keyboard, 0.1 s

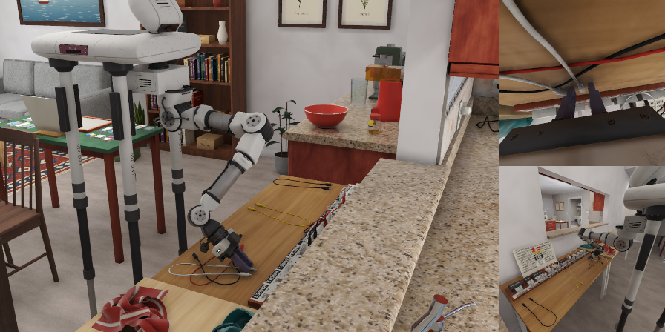R -13 828 1400, 69 70 -19, 26 0 96, 24. Base. Camera 1564, 0 33 94, 100 1 0

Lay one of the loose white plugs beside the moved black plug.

> x24
